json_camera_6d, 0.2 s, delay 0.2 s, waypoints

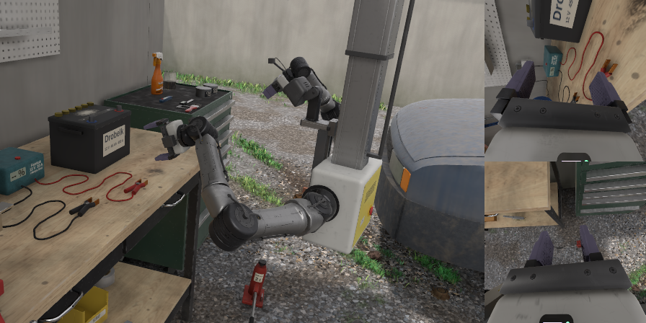R 111 -297 2018, -77 55 32, 15 -32 93, 47. L -272 -63 1466, -89 14 43, 28 92 26, 94. Base. Camera 1514, 10 -94 -33
{"right": {"position": [0.111, -0.297, 2.018], "rotation": [-0.620, -0.767, -0.164, 0.153, -0.323, 0.934], "gripper": 0.047}, "left": {"position": [-0.272, -0.063, 1.466], "rotation": [0.363, -0.355, 0.862, 0.278, 0.924, 0.263], "gripper": 0.094}, "base": [0.000, 0.000, 0.000]}

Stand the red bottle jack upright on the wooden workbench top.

{"right": {"position": [0.112, -0.296, 2.021], "rotation": [-0.616, -0.769, -0.170, 0.142, -0.321, 0.936], "gripper": 0.000}, "left": {"position": [-0.271, -0.063, 1.467], "rotation": [0.356, -0.368, 0.859, 0.290, 0.917, 0.272], "gripper": 0.094}, "base": [0.000, 0.000, 0.001]}
